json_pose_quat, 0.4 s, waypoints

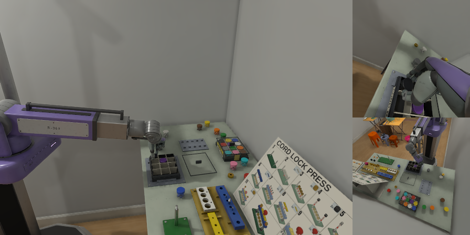R 590 249 856, 0 0 -100, -5 100 0, 33, tips 16 19 122, 24 67 123, 6 67 123, -7 28 65, -17 31 57. Base. Camera 823 -731 1539, -11 90 -43, 99 13 1
{"arm": {"position": [0.590, 0.249, 0.856], "rotation": [0.002, 0.024, -1.000, 0.001], "gripper": 0.033, "thumb": [0.016, 0.019, 0.122], "index": [0.024, 0.067, 0.123], "middle": [0.006, 0.067, 0.123], "ring": [-0.007, 0.028, 0.065], "little": [-0.017, 0.031, 0.057]}, "base": [0.000, 0.000, 0.000]}

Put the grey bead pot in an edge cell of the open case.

{"arm": {"position": [0.589, 0.254, 0.876], "rotation": [-0.002, 0.023, -1.000, 0.001], "gripper": 0.056, "thumb": [0.015, 0.011, 0.122], "index": [0.024, 0.082, 0.123], "middle": [0.006, 0.081, 0.123], "ring": [-0.008, 0.030, 0.073], "little": [-0.018, 0.031, 0.066]}}
